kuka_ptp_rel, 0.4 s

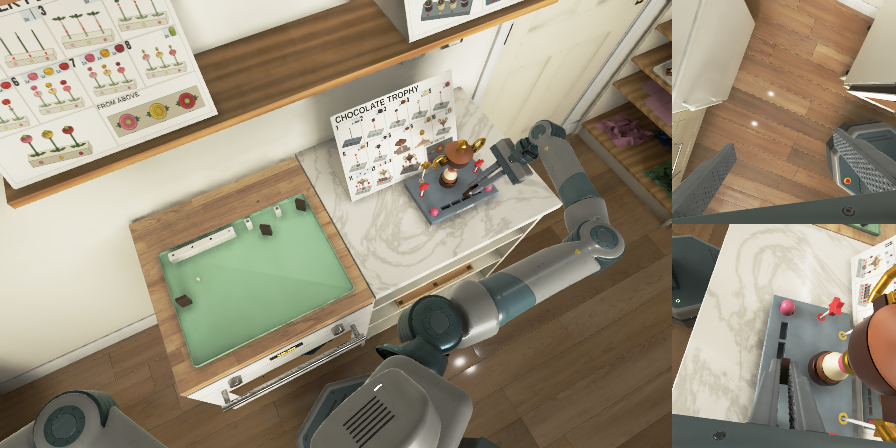R joints 98 128 -99 76 -63 88 67, 126 -795 963, 40 34 -85, 83 -53 18, 11. L joints 99 -6 90 91 81 91 95, 560 554 1072, 0 0 -100, 0 -100 0, 128. Torso joints 734. Base. Camera 119 8 2063, 25 -38 -89, -85 -52 -2

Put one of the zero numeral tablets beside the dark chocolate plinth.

R: PTP_REL {A1 0.68, A2 -0.25, A3 -1.48, A4 -1.02, A5 0.45, A6 -0.08, A7 -0.83}
R: GRIP(7.5)
